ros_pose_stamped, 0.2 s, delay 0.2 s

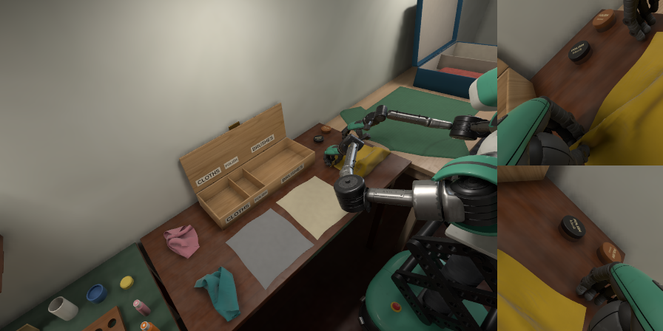R 636 -195 816, 4 1 -100, 98 19 4, 57, tips 15 12 125, 21 84 125, 4 85 125, -13 85 122, -28 87 109. L 589 5 815, 1 0 -100, -99 16 -1, 0, tips 15 -45 122, 20 -58 125, 4 -55 124, -12 -52 122, -27 -54 109. Base. Camera 17 835 1692, 66 -39 -65, -61 -78 -15
right_pose: {position: {x: 0.6364, y: -0.1946, z: 0.8164}, orientation: {x: 0.638, y: 0.770, z: 0.018, w: 0.014}}
right_gripper: {position: 0.0573}
right_thumb: {thumb_x: 0.0150, thumb_y: 0.0123, thumb_z: 0.1245}
right_index: {index_x: 0.0214, index_y: 0.0844, index_z: 0.1254}
right_middle: {middle_x: 0.0041, middle_y: 0.0847, middle_z: 0.1251}
right_ring: {ring_x: -0.0127, ring_y: 0.0848, ring_z: 0.1217}
right_little: {little_x: -0.0277, little_y: 0.0871, little_z: 0.1094}
left_pose: {position: {x: 0.5894, y: 0.0047, z: 0.8150}, orientation: {x: -0.650, y: 0.760, z: -0.005, w: 0.003}}
left_gripper: {position: 0.0000}
left_thumb: {thumb_x: 0.0152, thumb_y: -0.0454, thumb_z: 0.1218}
left_index: {index_x: 0.0203, index_y: -0.0577, index_z: 0.1253}
left_middle: {middle_x: 0.0038, middle_y: -0.0546, middle_z: 0.1236}
left_ring: {ring_x: -0.0124, ring_y: -0.0520, ring_z: 0.1217}
left_little: {little_x: -0.0271, little_y: -0.0536, little_z: 0.1094}
base: {forward: 0.0000, left: 0.0000, turn_left: 0.000}

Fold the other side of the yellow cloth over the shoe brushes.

right_pose: {position: {x: 0.6328, y: -0.1949, z: 0.8256}, orientation: {x: 0.638, y: 0.770, z: 0.016, w: 0.009}}
right_gripper: {position: 0.0586}
right_thumb: {thumb_x: 0.0152, thumb_y: 0.0101, thumb_z: 0.1245}
right_index: {index_x: 0.0215, index_y: 0.0842, index_z: 0.1254}
right_middle: {middle_x: 0.0041, middle_y: 0.0849, middle_z: 0.1250}
right_ring: {ring_x: -0.0126, ring_y: 0.0843, ring_z: 0.1217}
right_little: {little_x: -0.0276, little_y: 0.0865, little_z: 0.1094}
left_pose: {position: {x: 0.5898, y: 0.0047, z: 0.8143}, orientation: {x: -0.650, y: 0.760, z: -0.005, w: 0.003}}
left_thumb: {thumb_x: 0.0169, thumb_y: -0.0578, thumb_z: 0.1165}
left_index: {index_x: 0.0198, index_y: -0.0446, index_z: 0.1203}
left_middle: {middle_x: 0.0040, middle_y: -0.0519, middle_z: 0.1225}
left_ring: {ring_x: -0.0125, ring_y: -0.0519, ring_z: 0.1217}
left_little: {little_x: -0.0270, little_y: -0.0536, little_z: 0.1094}
base: {forward: 0.0000, left: -0.0001, turn_left: 0.000}
